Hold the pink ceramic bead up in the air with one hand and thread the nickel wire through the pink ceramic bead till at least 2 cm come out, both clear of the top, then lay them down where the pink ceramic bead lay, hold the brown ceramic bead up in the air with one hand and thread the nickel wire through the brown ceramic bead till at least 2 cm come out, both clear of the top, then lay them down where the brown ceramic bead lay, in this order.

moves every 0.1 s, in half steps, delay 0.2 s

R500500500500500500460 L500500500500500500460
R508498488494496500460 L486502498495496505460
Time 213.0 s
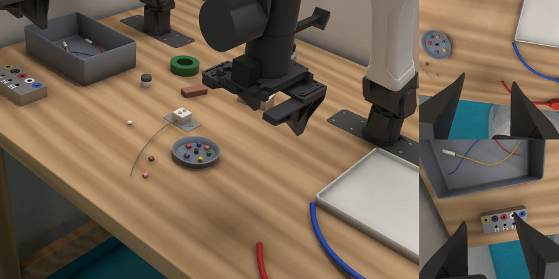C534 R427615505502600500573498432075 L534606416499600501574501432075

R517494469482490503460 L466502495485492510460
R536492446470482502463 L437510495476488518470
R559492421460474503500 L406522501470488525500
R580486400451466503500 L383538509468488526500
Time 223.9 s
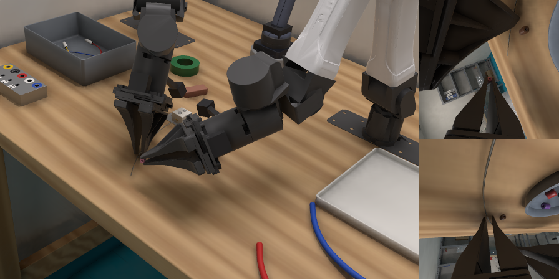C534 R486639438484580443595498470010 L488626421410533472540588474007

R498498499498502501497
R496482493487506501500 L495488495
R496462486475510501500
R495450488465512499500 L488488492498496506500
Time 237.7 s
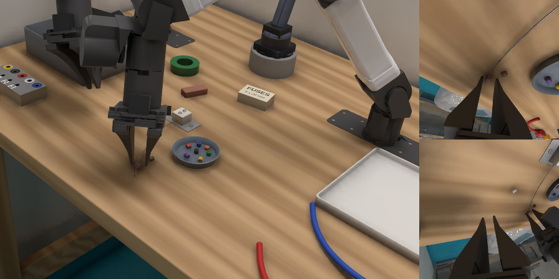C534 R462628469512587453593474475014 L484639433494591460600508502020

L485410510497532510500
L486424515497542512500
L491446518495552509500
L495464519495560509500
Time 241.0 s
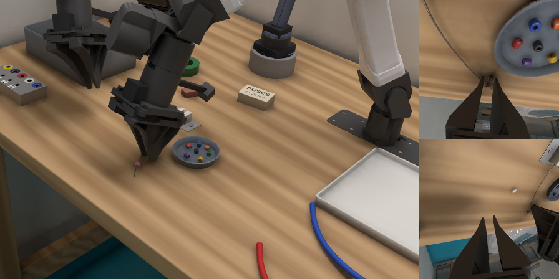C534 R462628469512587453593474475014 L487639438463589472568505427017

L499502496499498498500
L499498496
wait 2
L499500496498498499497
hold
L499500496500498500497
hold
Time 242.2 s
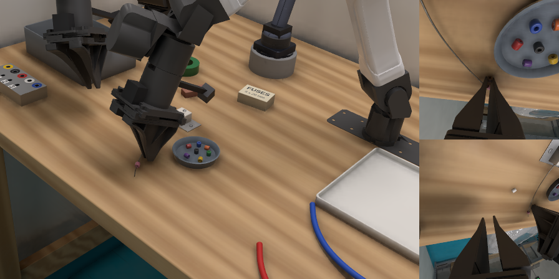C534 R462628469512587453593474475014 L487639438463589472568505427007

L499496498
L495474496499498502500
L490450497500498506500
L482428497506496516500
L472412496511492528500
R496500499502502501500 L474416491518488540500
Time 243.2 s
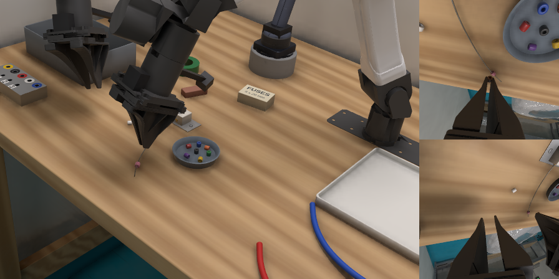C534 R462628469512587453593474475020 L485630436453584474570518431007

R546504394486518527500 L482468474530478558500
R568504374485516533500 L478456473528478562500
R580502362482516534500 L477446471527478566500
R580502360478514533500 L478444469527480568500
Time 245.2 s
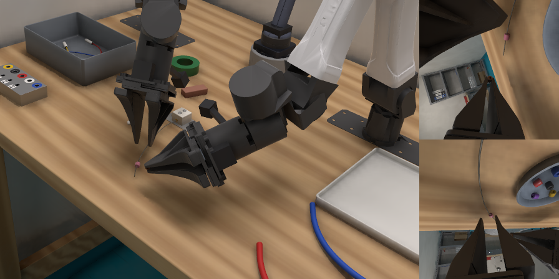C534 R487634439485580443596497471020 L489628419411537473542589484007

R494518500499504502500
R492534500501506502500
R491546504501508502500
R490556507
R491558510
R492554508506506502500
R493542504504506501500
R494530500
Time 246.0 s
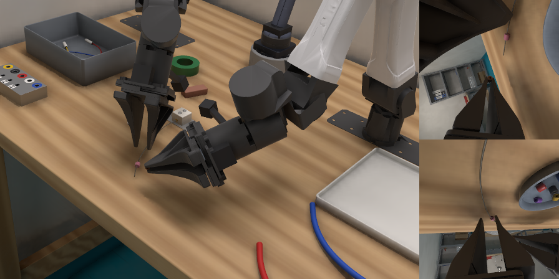C534 R487638440484580443595497470020 L489628419411537473542589483007

R497512497500502500500
R499502496498500499500
R501498496
hold
hold
R499500496498500499495
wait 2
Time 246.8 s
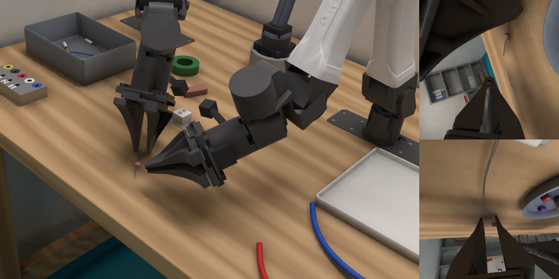C534 R487639440484581443595498470020 L489628419411537473542589483007

R499500496498500499495
hold
R499500496498500499497
hold
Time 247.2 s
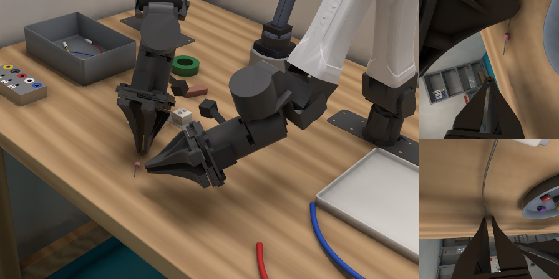C534 R487639440484581443595498470010 L489628419411537473542589483007

R499500496498500499497
R500490494494504500500
R496474491488508499500
R494460490480512497500 L491490495499498504500
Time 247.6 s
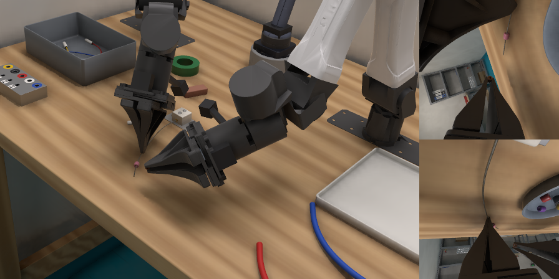C534 R487639440484581443595498470000 L489628419411537473542589483007

R491450489474516491500 L481490493498496506500
R492442492468516481500 L470488496
R498440493465514469500 L459488499498496508500
R499444496464512457500 L448488506
R501452496464508451500 L442490513
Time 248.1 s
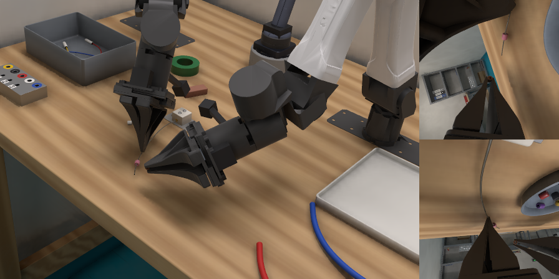C534 R486637440484578439594493466000 L489628419411537473542589484007

R501456496463508446500 L442492515498498506500
R502456499463506446500 L442492513498498506500
R502454499463506446500 L442492513498498506500
R502452499463504446500 L445494512500498506500
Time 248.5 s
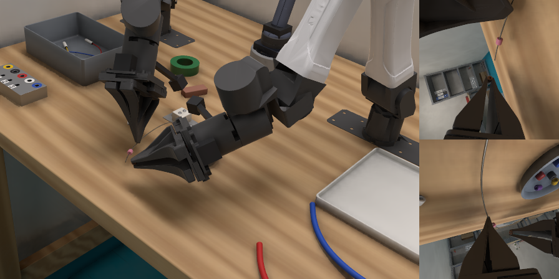C534 R484635441493572431588472462000 L482628422410536474541590483007

R502456501465504447500 L453500512501498502500
R498460506466504451500 L466512511503498497500
R498466506470504458500 L479518509504498495500
R500468506476502466500
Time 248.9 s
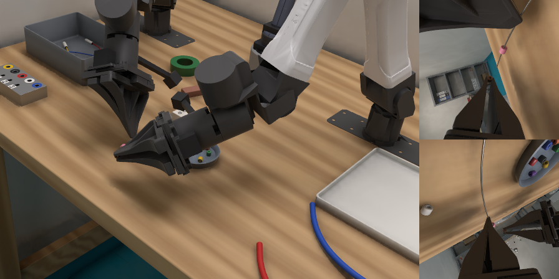C534 R482634443505565424578450463000 L476627425410534475539590482007

R506466502480500476500 L496518501
L498510499503500497500
R509474498489498489500 L500506500501500498500
R504488499495498495500
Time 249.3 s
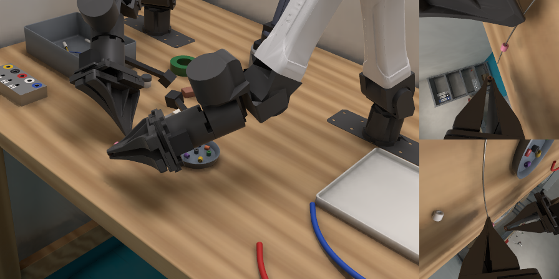C534 R480634445510558419570438464000 L474628426410535475540590482007

R502498501499498498500
hold
hold
hold
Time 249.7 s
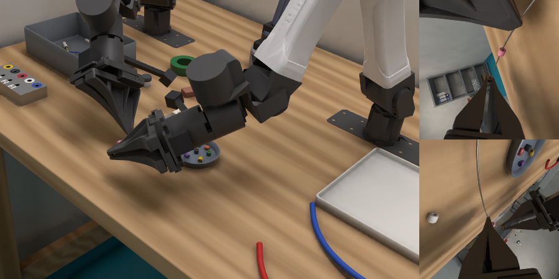C534 R481633444512557418569436466000 L474627426410535475540590482007

hold
hold
hold
hold
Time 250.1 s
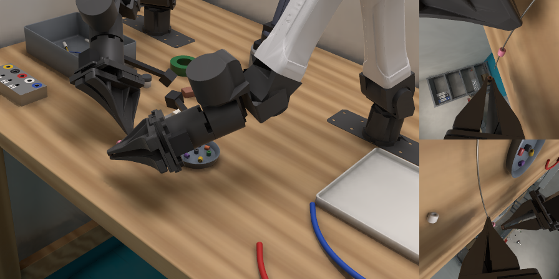C534 R481633444512557418569436466000 L474627426410535475540590482007

hold
hold
hold
hold
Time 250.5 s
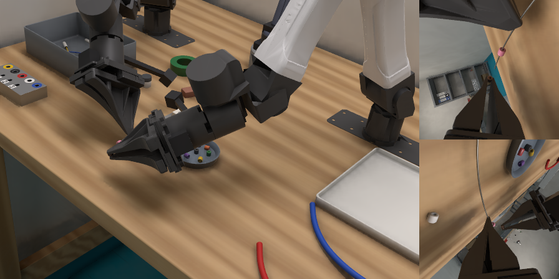C534 R481633444512557418569436466000 L474627426410535475540590482007

hold
hold
hold
hold
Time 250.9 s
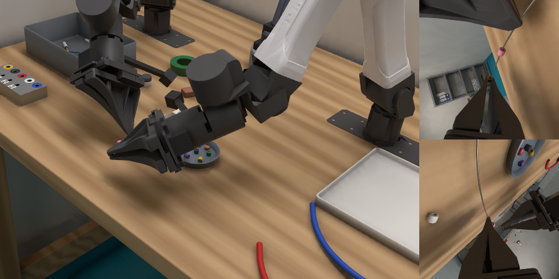C534 R481633444512557418569436466000 L474627426410535475540590482007

hold
hold
hold
hold
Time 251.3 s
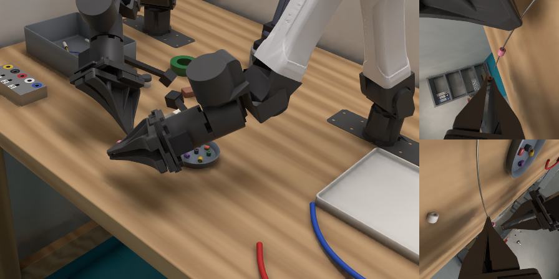C534 R481633444512557418569436466000 L474627426410535475540590482007

hold
hold
hold
L500512500504492501500
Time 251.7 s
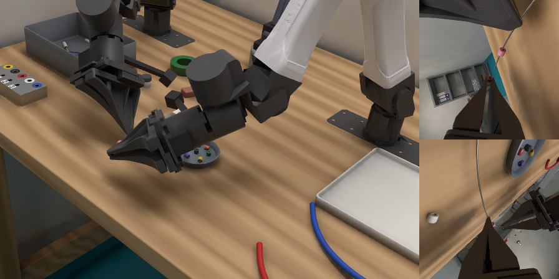C534 R481633444512557418569436466000 L474627426410535475540590482007

L500520500508482502500
L499526504510478501500
L501530511510478501500
hold
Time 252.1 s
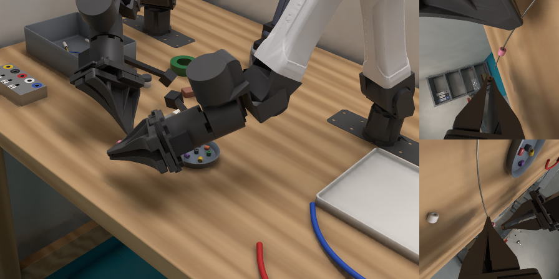C534 R481633444512557418569436466000 L474627425410534473540590483007

hold
L501508496502492501500
L500496494500496500500
L499496496
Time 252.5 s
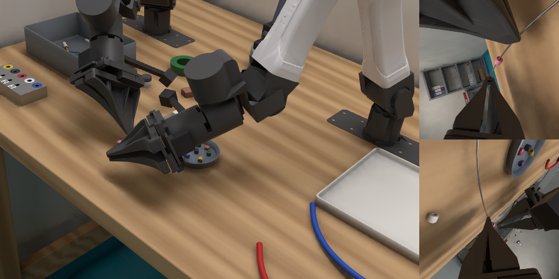C534 R481633444512557418569436466000 L474630427412535468541591488007

L499496498
hold
hold
hold
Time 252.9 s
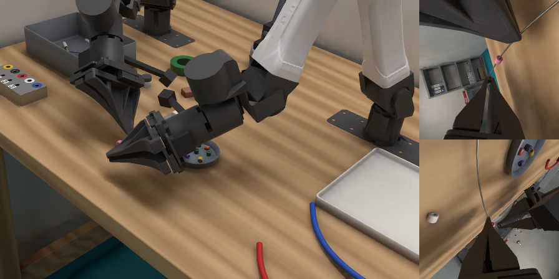C534 R481633444512557418569436466000 L474629427412535468541591489007

hold
hold
hold
hold
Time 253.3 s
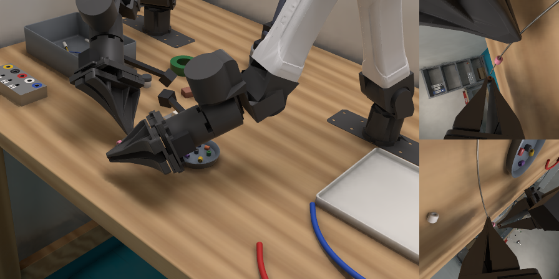C534 R481633444512557418569436466000 L474629427412535468541591489007

hold
hold
hold
hold
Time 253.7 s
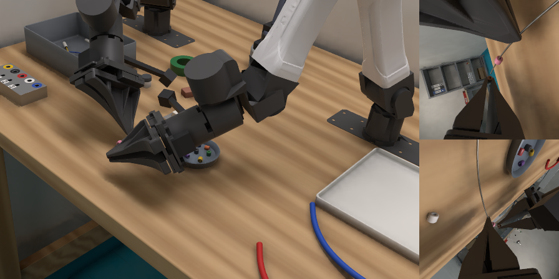C534 R481633444512557418569436466000 L474629427412535468541591489007

hold
hold
hold
hold
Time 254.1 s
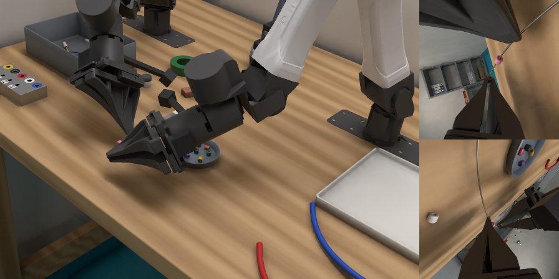C534 R481633444512557418569436466000 L474629427412535468541591489007

hold
hold
hold
hold
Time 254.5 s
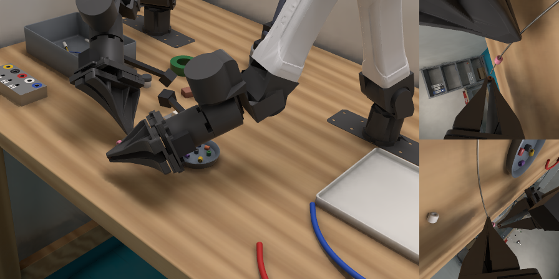C534 R481633444512557418569436466000 L474629427412535468541591489007

hold
hold
hold
L499500512496510499500
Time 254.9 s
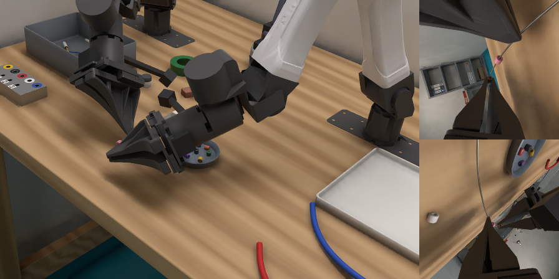C534 R481633444512557418569436466000 L474629427412535468541591489007

L500502523494520498500
L500502531490526499500
L499502535490528499500
L500502529
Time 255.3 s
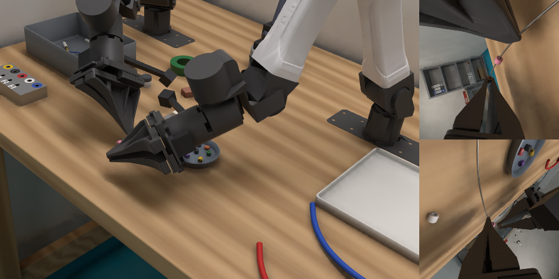C534 R481633444512557418569436466000 L474629427411535469540591487007

hold
L499500510498508499500
L501500502500502500500
hold
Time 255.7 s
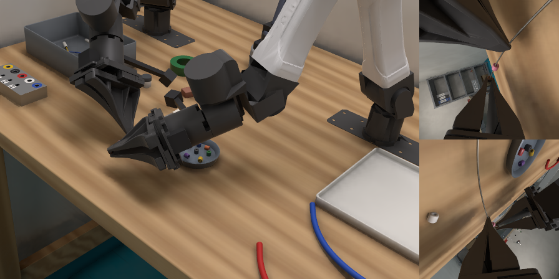C534 R481633444512557418569436466000 L474630431409535476539590481007

hold
hold
hold
hold
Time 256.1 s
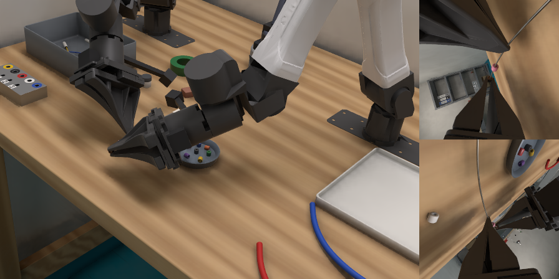C534 R481633444512557418569436466000 L474630430409535476539590481007

hold
hold
hold
hold
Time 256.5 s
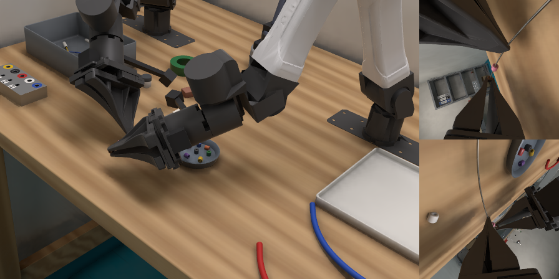C534 R481633444512557418569436466000 L474630430409535476539590481007

hold
hold
hold
hold
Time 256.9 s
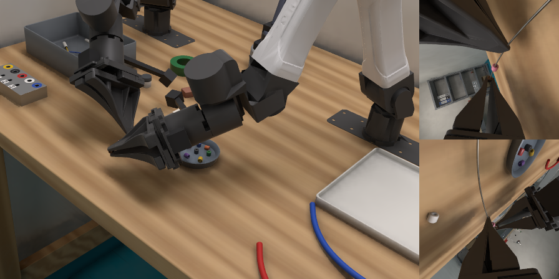C534 R481633444512557418569436466000 L474630430409535476539590481007

hold
hold
hold
hold
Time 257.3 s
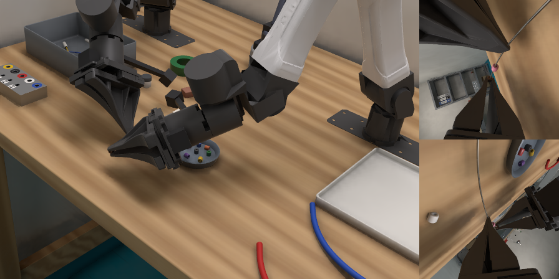C534 R481633444512557418569436466000 L474630430409535476539590481007

hold
hold
hold
hold
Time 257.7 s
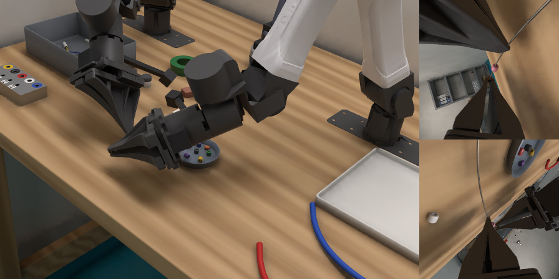C534 R481633444512557418569436466000 L474630430409535476539590481007

L505500512501506502500
L509500519503510505500
L510500525503512505500
L509502527503514505500
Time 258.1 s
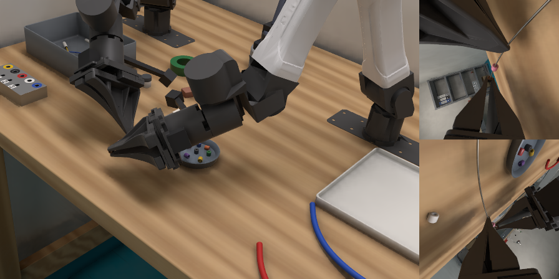C534 R481633444512557418569436466000 L474630431409535476539590481007

L507500527501514504500
L506498524501514504500
L508500525501514504500
L510500525503514503500
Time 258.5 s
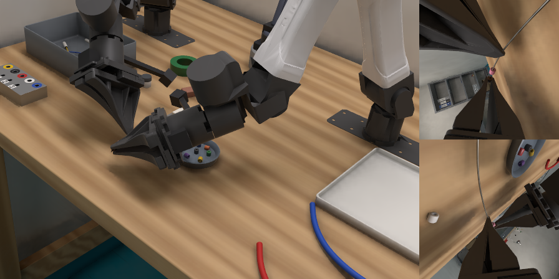C534 R481633444512557418569436466000 L475630433408534481537591480007

L509498527503514503500
L509498527503514503500
L509498527503514505500
L511498526503514505500
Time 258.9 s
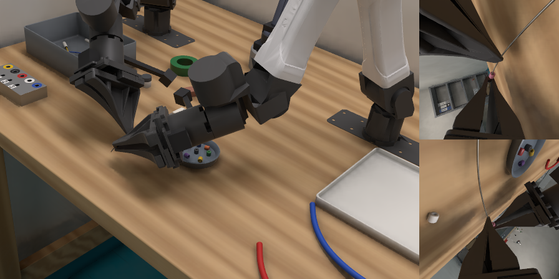C534 R481633444512557418569436466000 L475630436407534485536591480007

hold
hold
L504496507501504502500
L500498500500502500500
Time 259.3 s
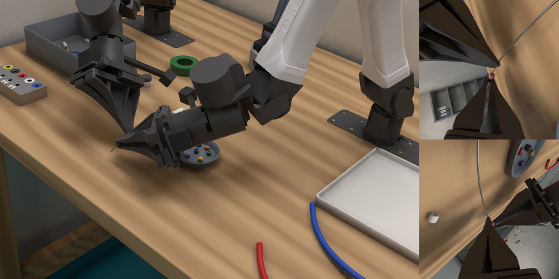C534 R481633444512557418569436466000 L476630438406534490535592480007

L500498500500500500500
hold
hold
hold
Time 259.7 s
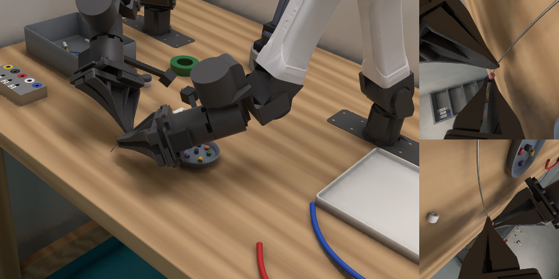C534 R481633444512557418569436466000 L476630438406534490535592480007

hold
hold
hold
hold
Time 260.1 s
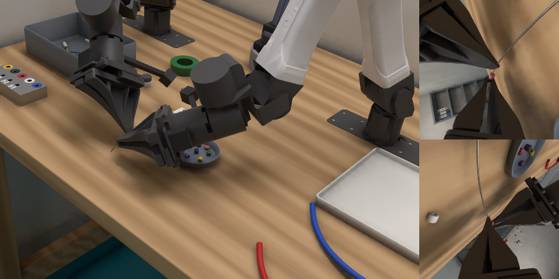C534 R481633444512557418569436466000 L476630438406534490535592480007

hold
hold
hold
hold
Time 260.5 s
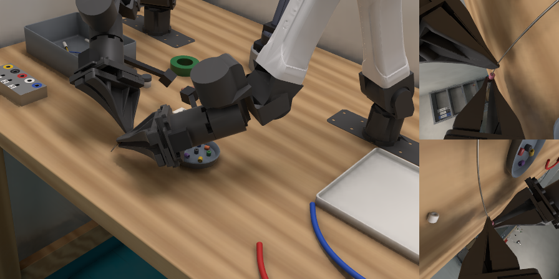C534 R481633444512557418569436466000 L476630438406534490535592480007

hold
hold
hold
hold
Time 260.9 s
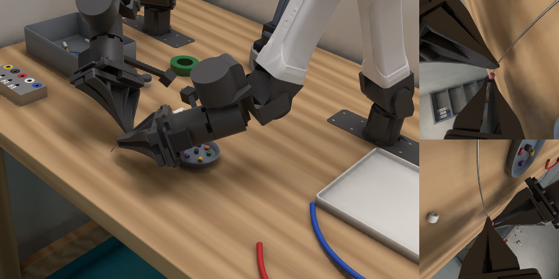C534 R481633444512557418569436466000 L476630438406534490535592480007

hold
hold
hold
hold
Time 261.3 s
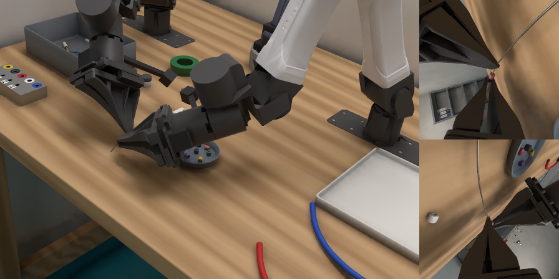C534 R481633444512557418569436466000 L476630438406534490535592480007

hold
hold
hold
L501498498500500500511
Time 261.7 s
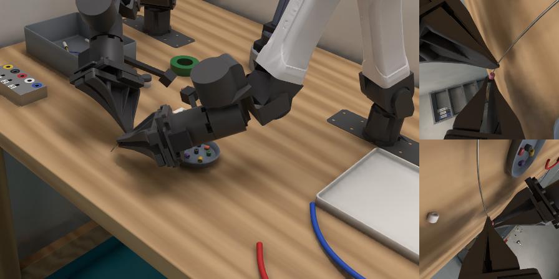C534 R481633444512557418569436466000 L476630438406534490535592480007

hold
hold
hold
hold
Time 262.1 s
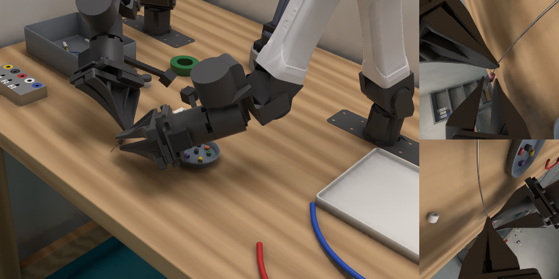C534 R481633444512557418569436466000 L476630438406534490535592480018

hold
L502498501
R499500502501500498500 L512498503501504498500
R498500501504500501500 L523500506500506494500
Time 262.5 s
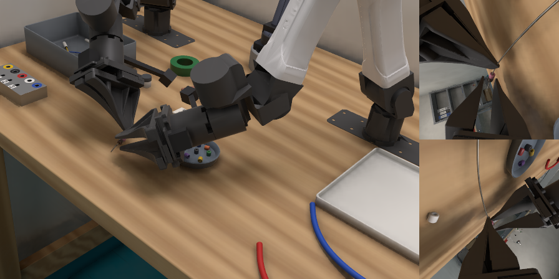C534 R481633444512557418569436466000 L476630438406534490535592480018

R491492502504502509500 L541506509497510487500
R487490501510506517500 L556506507495512480500
R486508504522506527500 L562490492488516476500
R486520504530508533500 L559472475483520472500
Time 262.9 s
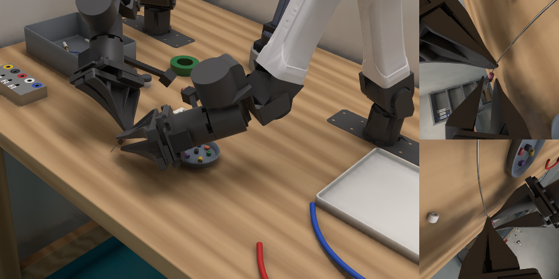C534 R481634444512557419569437465000 L478631438407536491537591479018

R491518502534506541500 L562462457478524467500
R489518503539504546500 L563458447475526462500
R486522506542504549500 L566456443474528460500
R483524510544502552500 L575468448475530454500
